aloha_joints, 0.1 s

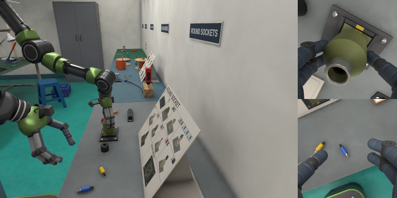R joints 26 -14 113 50 -77 67, 488 -308 192, 55 -11 -82, -30 -95 -7, 58, tips 0 -38 145, 12 37 147, -12 37 147. L joints -20 29 48 -22 -95 -49, 577 65 67, 6 -19 -98, -34 92 -20, 50, tips 0 34 145, 12 -34 146, -12 -34 147. Torso joints 788. Base. Camera 686 -786 531, 11 92 -37, 99 -12 0
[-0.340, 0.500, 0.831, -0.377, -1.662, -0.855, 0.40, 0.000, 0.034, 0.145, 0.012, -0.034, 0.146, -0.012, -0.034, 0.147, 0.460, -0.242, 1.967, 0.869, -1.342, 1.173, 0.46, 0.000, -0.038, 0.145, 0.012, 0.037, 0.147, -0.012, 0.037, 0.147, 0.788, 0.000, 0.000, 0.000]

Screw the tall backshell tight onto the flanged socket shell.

[-0.349, 0.490, 0.844, -0.420, -1.617, -0.952, 0.28, 0.000, 0.009, 0.138, 0.012, -0.015, 0.142, -0.012, -0.014, 0.142, 0.461, -0.242, 1.967, 0.870, -1.342, 1.173, 0.46, 0.000, -0.038, 0.145, 0.012, 0.038, 0.147, -0.012, 0.037, 0.147, 0.788, 0.000, 0.000, 0.000]
